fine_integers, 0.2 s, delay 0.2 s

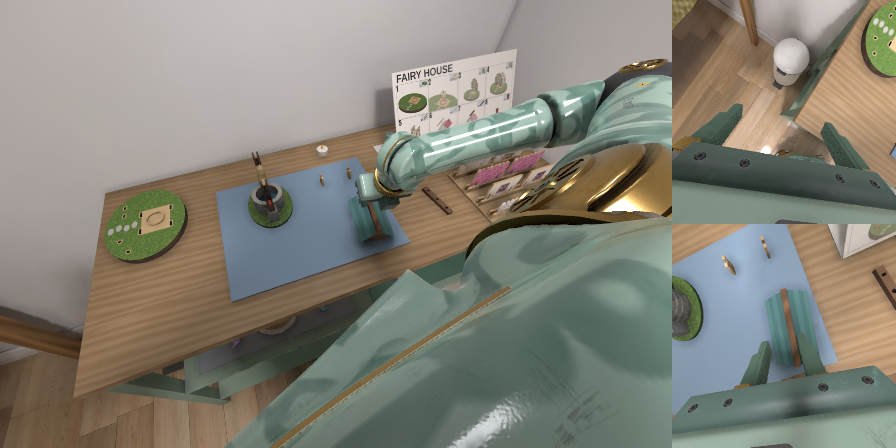R 353 -399 118, 36 -19 -91, -52 -86 -3, 38. L 468 337 170, 45 -1 -89, -1 -100 0, 110. Base. Camera 110 -50 592, 43 -40 -81, -68 -73 0
35309,-39888,11842,28761,-8112,6262,3757,46827,33707,17019,30519,-66,7228,11000,0,0,0

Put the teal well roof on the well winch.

34736,-40330,11754,28579,-8106,6144,3757,46876,33716,16995,30522,-65,7226,11000,5,-1,0
